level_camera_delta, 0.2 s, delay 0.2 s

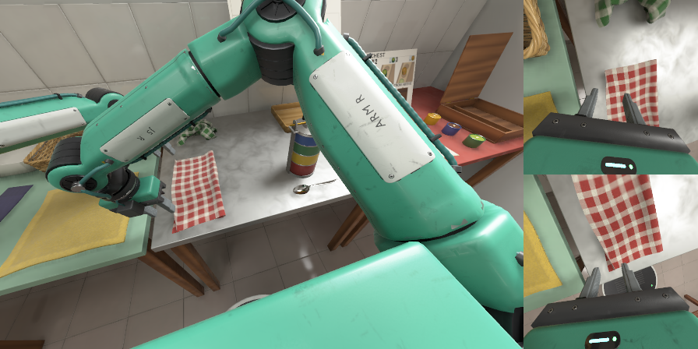R -264 402 248, 14 97 19, 97 -17 15, 40. L -344 398 482, 19 95 26, 98 -19 -3, 47. Base. Camera 485, 0 73 68, 100 0 0

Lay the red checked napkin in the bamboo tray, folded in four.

R558498590486583522519 L530506427517595507520 B500500500
